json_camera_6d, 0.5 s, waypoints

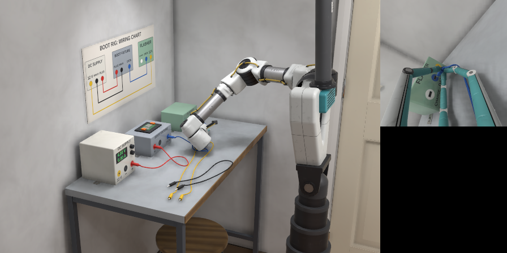R 43 -22 2502, 0 -27 96, 4 96 27, 2, tips 0 -14 198, 4 2 199, -4 2 199. Base. Camera 914, -1 -93 -36
{"arm": {"position": [0.043, -0.022, 2.502], "rotation": [0.999, -0.036, -0.013, 0.038, 0.963, 0.265], "gripper": 0.002, "thumb": [0.000, -0.014, 0.198], "index": [0.004, 0.002, 0.199], "middle": [-0.004, 0.002, 0.199]}, "base": [0.000, 0.000, 0.000]}

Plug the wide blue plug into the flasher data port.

{"arm": {"position": [0.035, -0.023, 2.506], "rotation": [0.999, -0.036, 0.009, 0.033, 0.968, 0.250], "gripper": 0.009, "thumb": [0.000, -0.004, 0.195], "index": [-0.011, -0.007, 0.192], "middle": [0.013, -0.008, 0.191]}, "base": [0.000, 0.000, 0.000]}
